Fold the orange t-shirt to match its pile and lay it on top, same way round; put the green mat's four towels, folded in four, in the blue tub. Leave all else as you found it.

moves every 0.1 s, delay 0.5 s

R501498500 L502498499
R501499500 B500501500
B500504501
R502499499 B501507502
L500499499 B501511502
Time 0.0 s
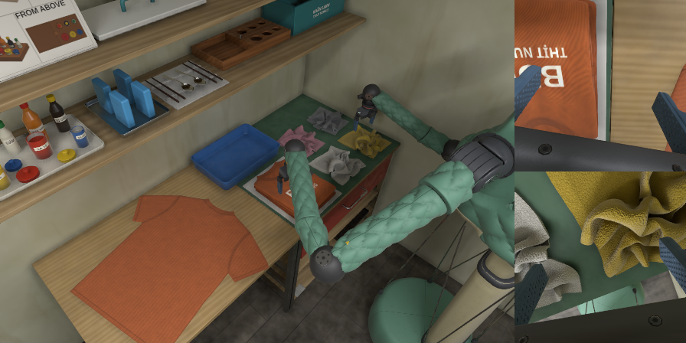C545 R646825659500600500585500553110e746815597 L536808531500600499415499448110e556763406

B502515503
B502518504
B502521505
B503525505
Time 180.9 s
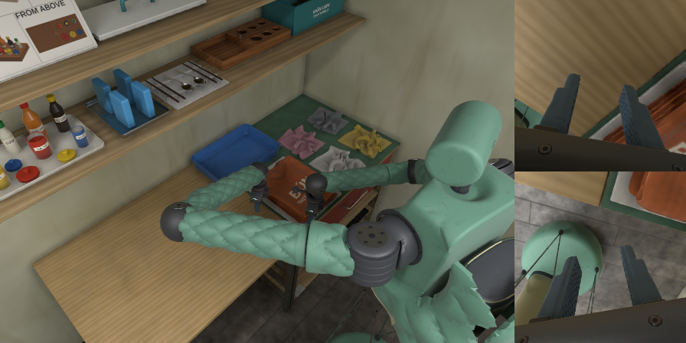C545 R558829504500600500526500596040e676795541 L500829520500600500526500597040e443728417

Le507531493
Le508529494
L501499499e509529495
Le510529495
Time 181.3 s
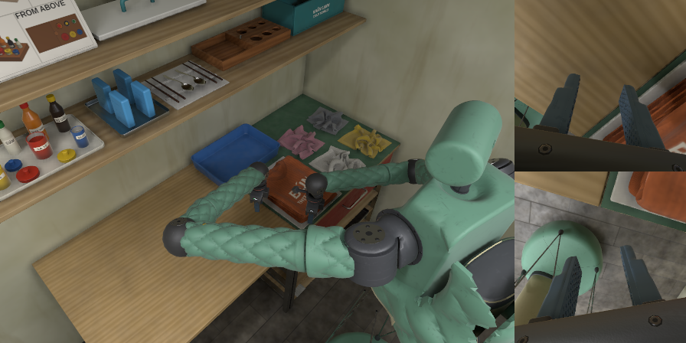C545 R558829504500600500526500596040e676795541 L500829520500600499526500597040e444737413

Le511530496
Le512530496
Le513530497
Le513529497
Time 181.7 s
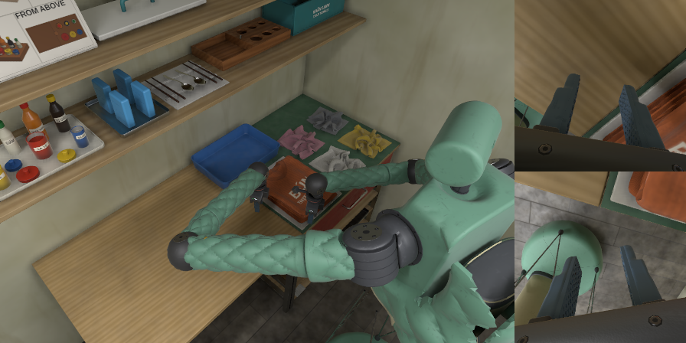C545 R558829504500600500526500596040e676795541 L500829520500600499526500597040e447752408

Le514529497
Le515529498
L501498500e516529499
Le518529499
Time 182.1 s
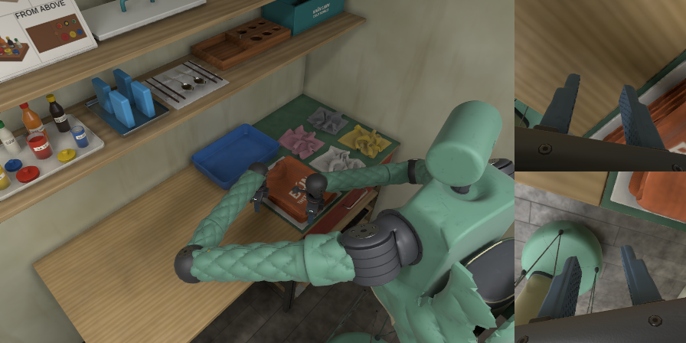C545 R558829504500600500526500596040e676795541 L500829520501600499526500597040e451764404

Le519528500
Le520529500
L501499499e519527501
Le512516502
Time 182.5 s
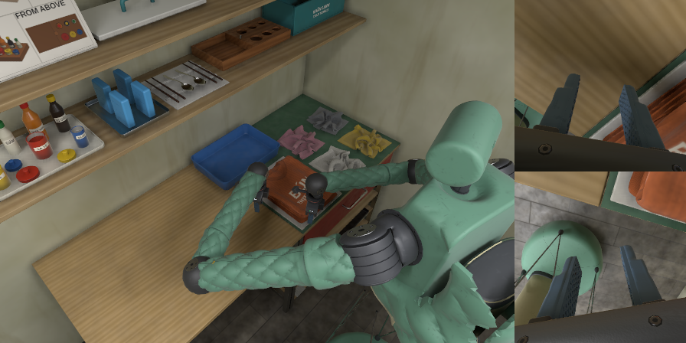C545 R558829504500600500526500596040e676795541 L500829520501600499526500597040e457776401

hold
hold
B500500499
B502500496
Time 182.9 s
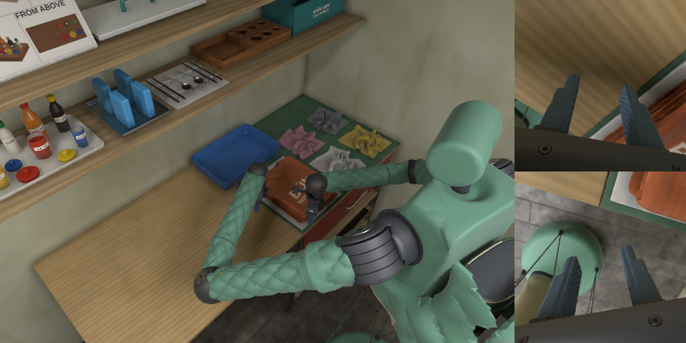C545 R558829504500600500526500596040e676795541 L500829520501600499526500597040e463785400

B506499488
B511498477
B517498466
L502500502 B522498457
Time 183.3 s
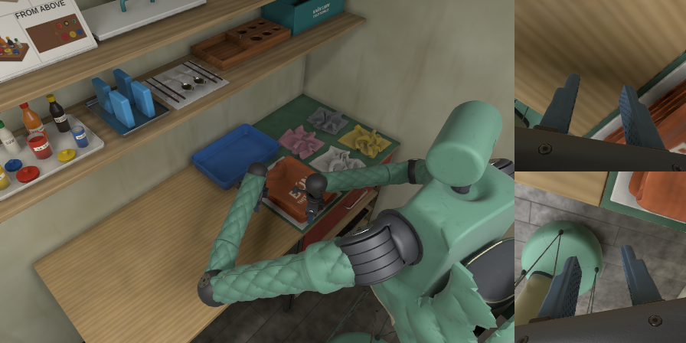C545 R558829504500600500526500596040e676795541 L500829520500600499526500596040e465788399

B526497449
B529496443
B530496440
B532496436
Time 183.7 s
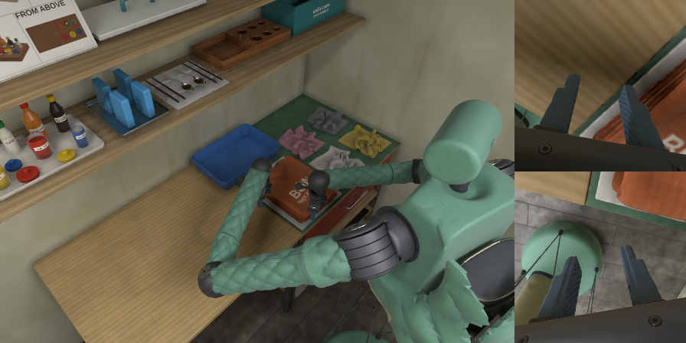C545 R563829512500600500532500595040e684795542 L507829532500600500532500595040e465789415

B532496437
B531496439
B528496445
B525497451
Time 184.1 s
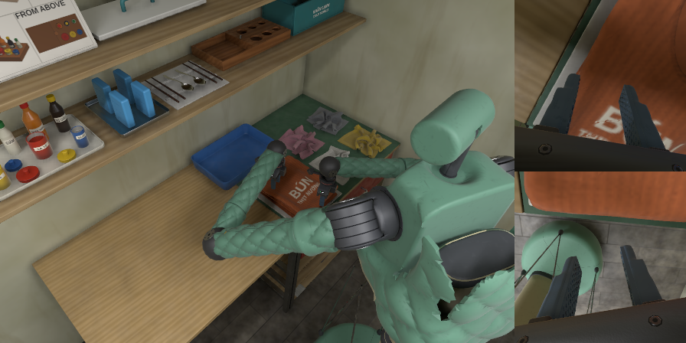C545 R580830534500600500548500588040e704795543 L527830563500600499548500588040e466789453

B521498459
B516498467
B510499479
B505499490
